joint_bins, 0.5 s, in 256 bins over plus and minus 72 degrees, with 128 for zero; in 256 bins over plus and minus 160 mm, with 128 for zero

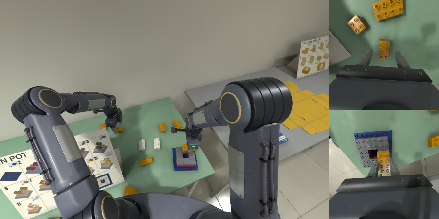R joints -39 47 -26 110 0 33 101, 415 -81 81, 0 0 -100, 99 13 0, 30. L joints 27 48 14 84 -40 50 -83, 521 348 42, 0 0 -100, 100 -3 0, 66. Torso joints 506. Base. Camera 52 10 759, 67 7 -74, 10 -99 0

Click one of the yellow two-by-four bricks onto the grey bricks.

128 130 128 128 129 125 129 0 128 128 128 128 128 128 128 152 128 128 128 128
